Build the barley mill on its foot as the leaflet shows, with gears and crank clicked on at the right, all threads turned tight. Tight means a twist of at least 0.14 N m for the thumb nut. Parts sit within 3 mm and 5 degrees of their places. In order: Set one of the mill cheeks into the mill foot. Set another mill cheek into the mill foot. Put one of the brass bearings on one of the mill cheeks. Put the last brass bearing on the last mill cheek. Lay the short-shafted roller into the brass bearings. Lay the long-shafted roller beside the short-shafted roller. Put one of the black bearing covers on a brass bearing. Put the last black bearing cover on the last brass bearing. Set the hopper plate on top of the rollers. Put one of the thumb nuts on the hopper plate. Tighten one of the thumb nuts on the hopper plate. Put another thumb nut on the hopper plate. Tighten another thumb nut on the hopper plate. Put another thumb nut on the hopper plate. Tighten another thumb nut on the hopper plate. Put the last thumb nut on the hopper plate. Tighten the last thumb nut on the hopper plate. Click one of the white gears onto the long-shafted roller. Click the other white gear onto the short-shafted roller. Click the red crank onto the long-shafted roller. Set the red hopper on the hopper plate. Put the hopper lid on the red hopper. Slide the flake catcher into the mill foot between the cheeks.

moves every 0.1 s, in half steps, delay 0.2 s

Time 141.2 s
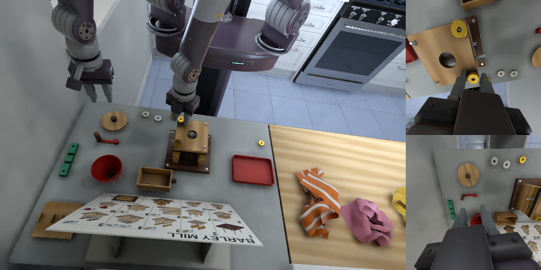C556 R443627360500600501599500513034e461508388 L503645359500600500407500537033e527526378

L502498501498392499500
L501498503499392502500
L501498503499392502500
L504500502500392500500
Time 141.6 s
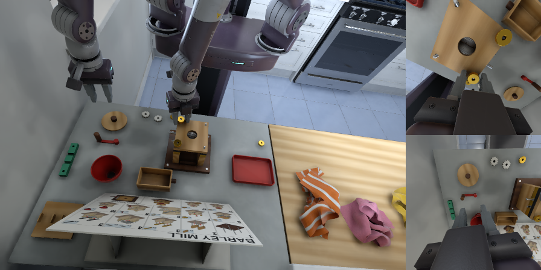C556 R443627360500600501599500513034e461508388 L502645359501600500409501460033e527526378

L502498501500392500500
L502498501500392500500
L502498501497400501500
L502498501498436499500
